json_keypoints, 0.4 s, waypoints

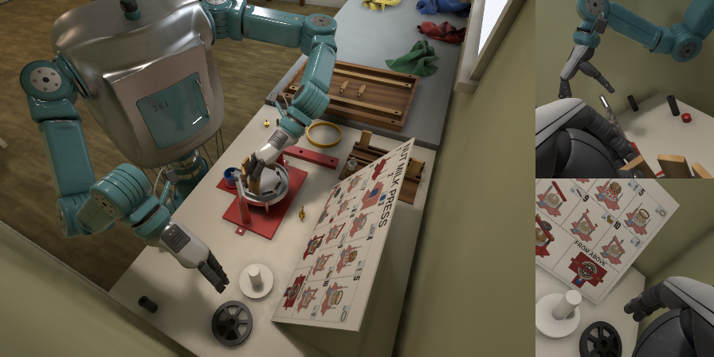R 587 -218 934, 0 0 -100, 98 17 0, 96, tips 15 -12 123, 21 105 125, 4 106 125. L 476 26 929, -25 -29 -92, -29 93 -21, 3, tips 16 -36 124, 21 -54 126, 4 -55 126. Base. Camera 862 -243 1482, -49 39 -78, 68 73 -6
{"right": {"points": [586.2, -217.6, 1053.9, 529.6, -227.8, 933.6, 643.9, -207.7, 934.1], "thumb": [14.9, -12.3, 122.8], "index": [21.3, 104.5, 124.7], "middle": [4.1, 106.1, 125.4]}, "left": {"points": [506.5, 60.5, 1039.6, 472.6, 36.3, 926.5, 479.4, 14.7, 931.4], "thumb": [15.9, -36.3, 124.2], "index": [21.4, -54.5, 125.5], "middle": [4.0, -54.5, 125.6]}, "base": [0.0, 0.0, 0.000]}

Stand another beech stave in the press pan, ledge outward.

{"right": {"points": [586.3, -217.7, 1053.8, 529.8, -227.8, 933.5, 643.9, -207.8, 934.0], "thumb": [15.0, -12.4, 122.7], "index": [21.3, 105.8, 124.1], "middle": [4.3, 106.3, 125.5]}, "left": {"points": [508.8, 54.1, 1036.6, 474.1, 33.9, 923.1, 480.0, 15.1, 926.4], "thumb": [16.4, -47.9, 120.2], "index": [20.6, -45.6, 122.1], "middle": [4.3, -49.7, 123.5]}, "base": [-0.1, 0.1, 0.000]}
